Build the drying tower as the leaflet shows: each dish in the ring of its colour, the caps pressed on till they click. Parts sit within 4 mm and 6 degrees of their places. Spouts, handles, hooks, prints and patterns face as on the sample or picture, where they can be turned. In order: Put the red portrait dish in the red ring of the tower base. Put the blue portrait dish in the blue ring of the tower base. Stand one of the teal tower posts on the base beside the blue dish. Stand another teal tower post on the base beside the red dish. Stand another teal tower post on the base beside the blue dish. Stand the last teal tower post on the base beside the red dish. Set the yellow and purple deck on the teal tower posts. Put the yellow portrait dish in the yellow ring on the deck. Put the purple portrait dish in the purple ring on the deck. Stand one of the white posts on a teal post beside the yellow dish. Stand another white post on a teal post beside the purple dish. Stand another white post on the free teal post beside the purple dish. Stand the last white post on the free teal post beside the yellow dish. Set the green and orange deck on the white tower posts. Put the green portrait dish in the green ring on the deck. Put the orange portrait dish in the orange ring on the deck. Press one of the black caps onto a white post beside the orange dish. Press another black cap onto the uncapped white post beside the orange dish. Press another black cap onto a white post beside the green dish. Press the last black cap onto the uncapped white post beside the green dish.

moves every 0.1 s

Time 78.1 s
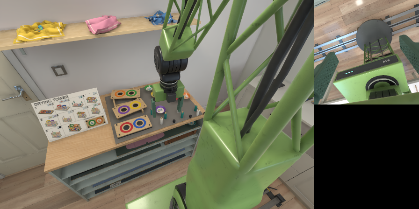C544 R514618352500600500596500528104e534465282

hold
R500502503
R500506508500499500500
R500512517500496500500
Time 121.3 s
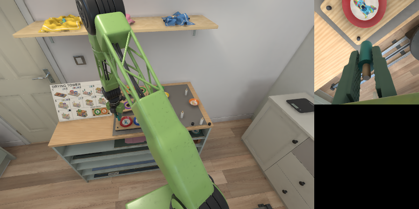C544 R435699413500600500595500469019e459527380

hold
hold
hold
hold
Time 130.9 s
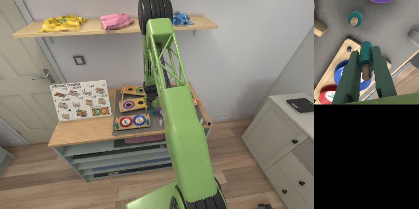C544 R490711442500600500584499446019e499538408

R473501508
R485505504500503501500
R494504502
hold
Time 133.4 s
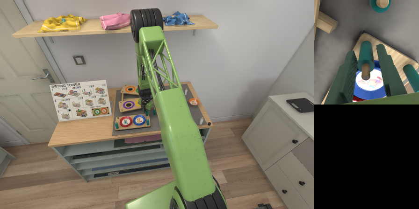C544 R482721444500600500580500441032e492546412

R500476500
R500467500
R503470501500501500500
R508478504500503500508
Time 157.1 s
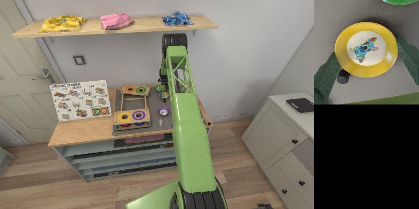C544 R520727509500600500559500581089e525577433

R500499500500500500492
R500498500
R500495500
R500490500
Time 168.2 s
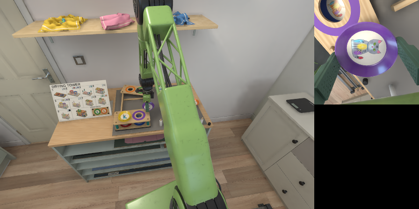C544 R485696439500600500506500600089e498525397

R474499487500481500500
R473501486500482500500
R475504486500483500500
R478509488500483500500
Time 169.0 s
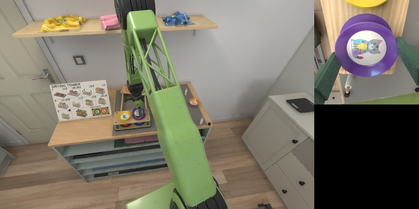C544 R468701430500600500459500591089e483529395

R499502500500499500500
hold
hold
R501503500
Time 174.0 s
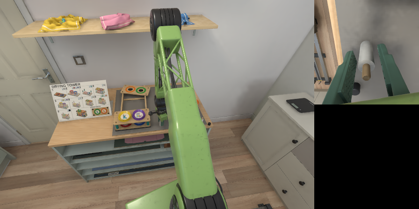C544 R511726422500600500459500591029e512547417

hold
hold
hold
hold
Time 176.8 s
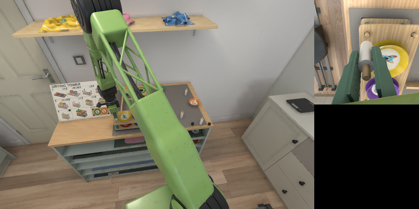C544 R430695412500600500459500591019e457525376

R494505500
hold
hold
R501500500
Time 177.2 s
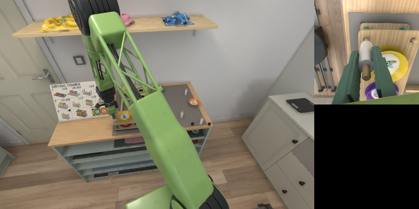C544 R428697412500600500459500591019e455527376

R501501500
R501506500
R500511500
R500514500
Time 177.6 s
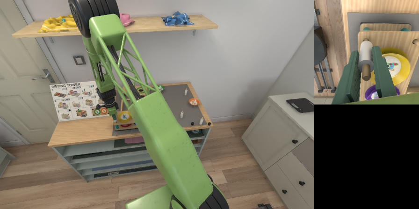C544 R428700411500600500459500591019e454529378

R500513500
R500513500
R500512500
R501510500
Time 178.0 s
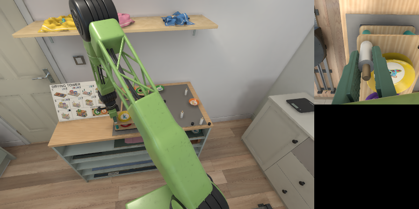C544 R428705412500600500459500591019e452533380

R501510500
R500508500
hold
hold
R500504500
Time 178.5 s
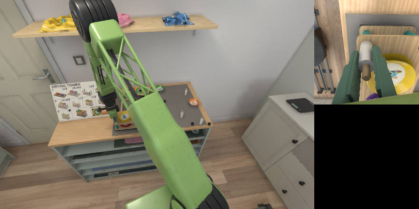C544 R428705412500600500459500591019e452533381

R501501500500500500513
hold
hold
hold
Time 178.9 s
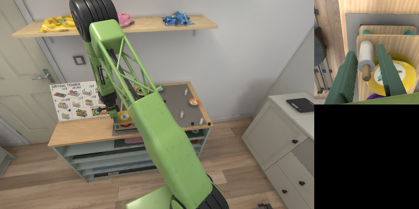C544 R428706412500600500459500591031e452533381

R499498500
R499494500
R500488500
R501478500
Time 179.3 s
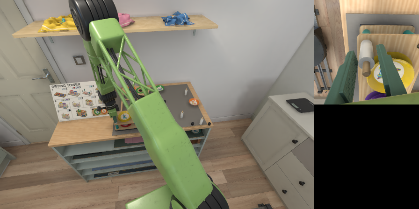C544 R428703412500600500459500591032e453531379

R501471500
R501474500500501500500
R504481500500502500508
R514488502500505500500
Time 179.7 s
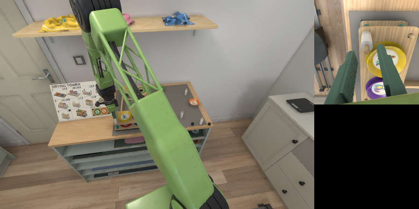C544 R429692412500600500461500592032e458523374

R525492503500508500500
R536497504500511500500
R544501505500514500500
R548503505500515500500
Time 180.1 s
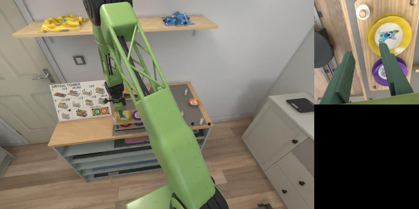C544 R444690413500600501477499597040e468519377

R549505505499516500500
R548506505499516500500
R547506505500515499500
R541506504500513499500
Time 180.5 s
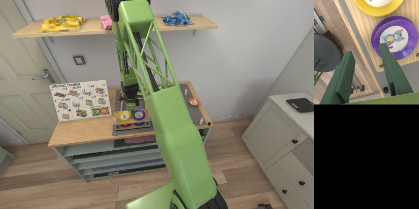C544 R463692415499600500498500600040e481519384

R533505503500510500500
R523503502500507500500
R514501501500504499500
R506501501500502499500
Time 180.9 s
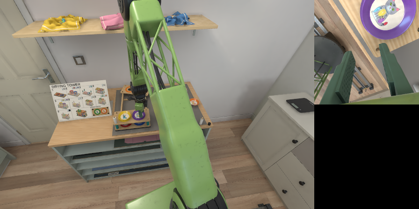C544 R477694416500600500513500599040e488519388

hold
hold
hold
B500499499
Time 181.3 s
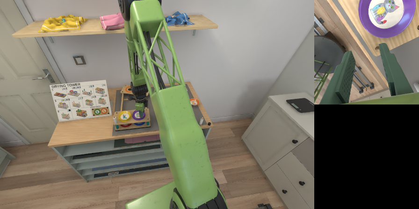C544 R477694417500600500513500599040e489519388

B498492491
B494479477
B491464462
B490455452
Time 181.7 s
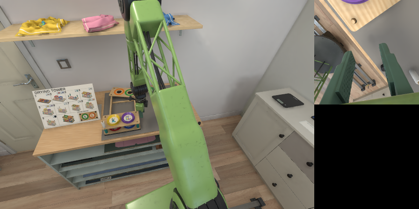C544 R477694417500600500513500599040e483519387

B490452449
B493456454
B496465464
B498479478
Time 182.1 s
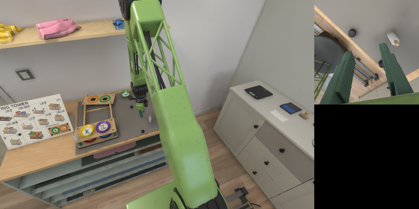C544 R477694416500600500513500599040e486520387

hold
hold
hold
hold
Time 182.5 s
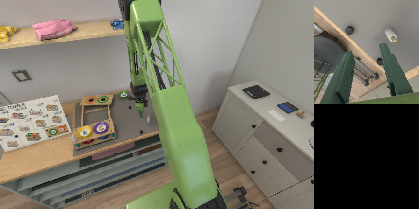C544 R477694417500600500513500599040e488519388

hold
hold
R505501500500501500500
R511501501500503500500
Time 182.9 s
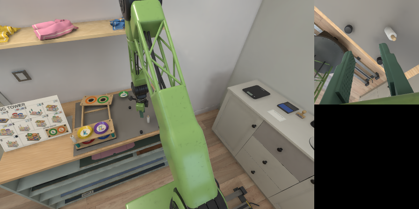C544 R479695417500600500514500599040e489520389

R520502503500507500500
R529504503500510500500
R539506504500512500500
R546507505500514500500
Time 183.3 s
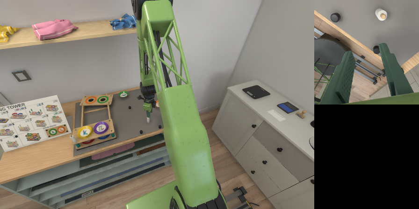C544 R493696418500600500530500595040e498520393

R549507505500516500500
R549509505500516500500
R547511505500515500500
R545514505500515500500
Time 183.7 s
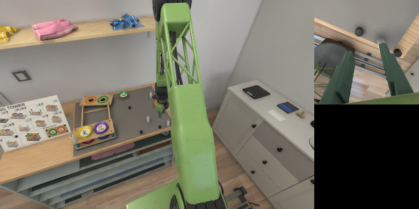C544 R514701421500600500552500585040e515523399

R538517504500513499500
R529519503500509499500
R516517502500505500500
R507512502500502500500
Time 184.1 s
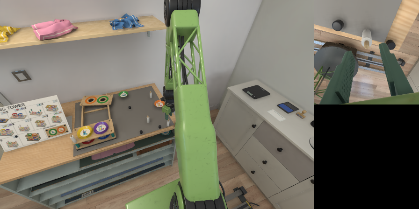C544 R525708422500600500562500578040e526530406

R501506500
R500502500
hold
hold
hold
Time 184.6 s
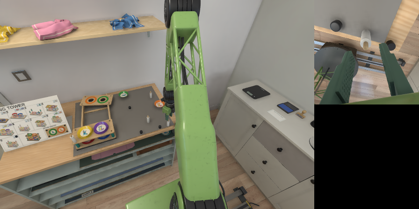C544 R525710422500600500562500578040e526532408

hold
R499500500
hold
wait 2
R500505500
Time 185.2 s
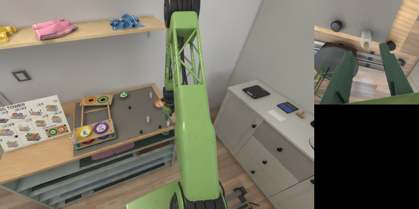C544 R525710422500600500562500578040e526532408

R500511499
R500520500
R500527500
R500528500
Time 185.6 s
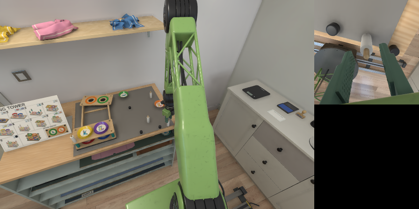C544 R525716422500600500562500578040e526539414

R500523500
R500516499
R500511500
R500505500
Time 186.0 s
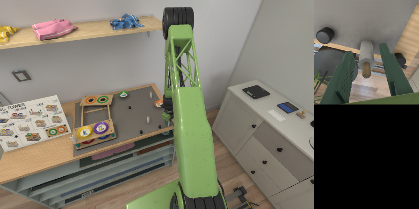C544 R525726422500600500562500578040e525547418

hold
hold
R500500500500500500469
hold
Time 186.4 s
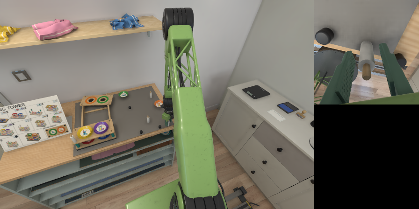C544 R525726422500600500562500578038e525547418

hold
hold
hold
hold
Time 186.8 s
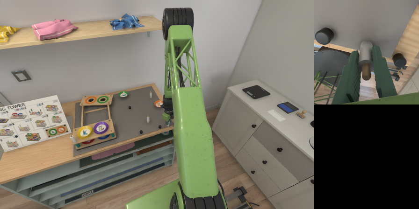C544 R525726422500600500562500578019e525547418

hold
R500499500
R500497500
R500493500
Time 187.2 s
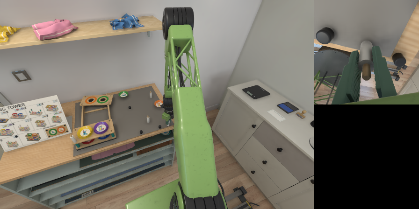C544 R525725422500600500562500578019e525547418

R498488500
R490479497
R480473494
R467474491
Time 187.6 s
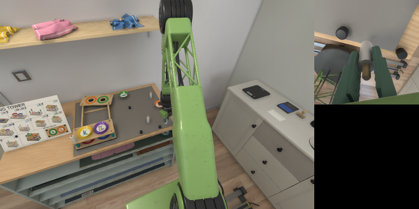C544 R519715420500600500562500578019e521538412

R459478489
R454483488500500500500
R453486486
R452488487
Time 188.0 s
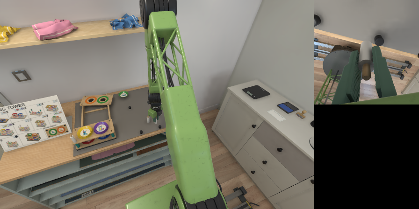C544 R501709415500600500563500578019e504531403

R452489487
R452489488
R451489488
R451489487
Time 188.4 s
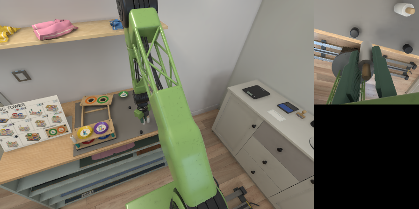C544 R479704409500600500562500578019e486526394

R452490487
R452491487
R452490486
R452490486
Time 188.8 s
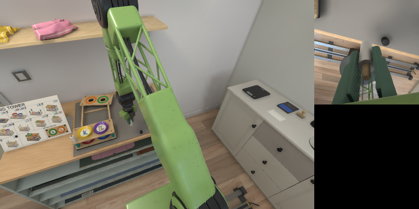C544 R455699402500600500563500578019e470523383

R452490487
R451492487
R452493486
R456495487
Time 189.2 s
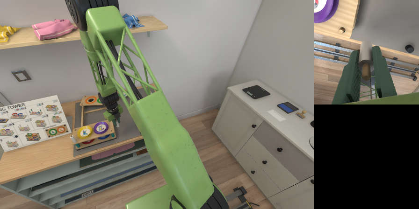C544 R436696397501600500563500578019e456522371

R462498489
R474502493
R486504496
R495503499
